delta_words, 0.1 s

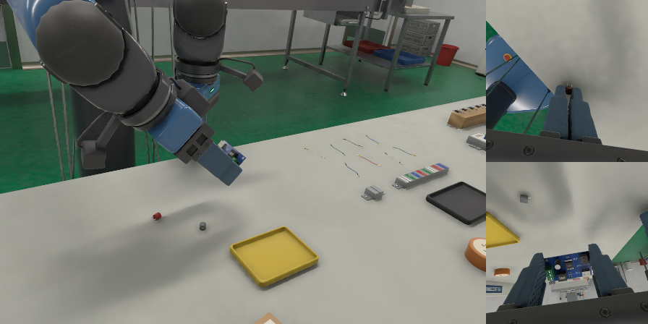R -9 252 454, 59 71 39, -55 0 83, 54. L -52 307 590, 0 100 0, -25 0 -97, 7. Camera 328, 5 48 88, 99 -11 0

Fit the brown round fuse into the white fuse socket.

R up 1 close 10 L right 9 up 22 away 4 ccw 1 close 1
